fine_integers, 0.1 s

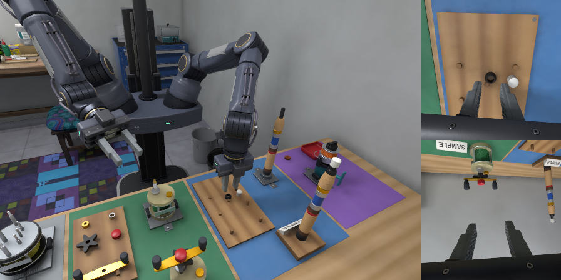R 598 -113 252, 83 43 -34, -46 89 0, 42. L 596 170 62, 0 0 -100, -2 100 0, 27. Base. Camera 1049 -100 583, -77 32 -56, 35 93 6
59794,-11311,25231,-4558,18770,3215,4165,59579,17001,6210,-369,31410,0,2685,0,0,0

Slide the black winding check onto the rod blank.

59788,-11313,25233,-4557,18769,3215,4165,59487,16955,5342,-351,31414,19,2685,-12,2,-1
